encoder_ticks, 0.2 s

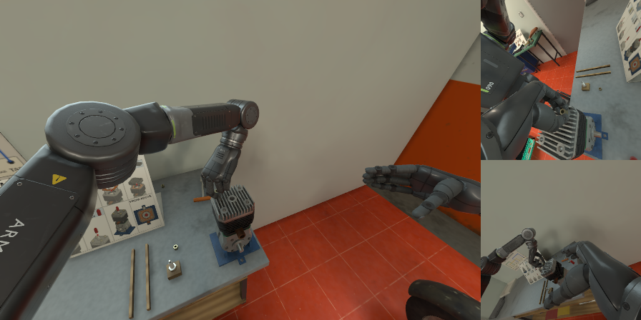R joints 25 127 -62 118 34 60 137, 281 -353 370, 0 98 -17, 100 -2 -6, 96, tips 15 -12 123, 21 106 124, 4 106 125, -13 107 122, -28 104 102. L joints 107 -10 -117 51 131 -116 -166, 441 -5 256, 0 1 -100, 76 -65 -1, 3, tips 15 -35 124, 24 -54 126, 6 -53 126, -10 -43 56, -22 -42 51. Torso joints 382. Base. Camera 78 -17 638, 79 -12 -61, -15 -99 0
2338,3498,1346,3392,2430,2730,3604,96,15,-12,123,21,106,124,4,106,125,-13,107,122,-28,104,102,3264,1935,722,2626,3535,734,163,3,15,-35,124,24,-54,126,6,-53,126,-10,-43,56,-22,-42,51,382,0,0,2048

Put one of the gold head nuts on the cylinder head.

2338,3498,1346,3392,2430,2730,3604,96,15,-12,123,21,106,124,4,106,125,-13,107,122,-28,104,102,3265,1934,719,2622,3537,733,160,0,14,-39,123,24,-52,125,6,-52,125,-10,-43,55,-21,-41,52,382,0,0,2048
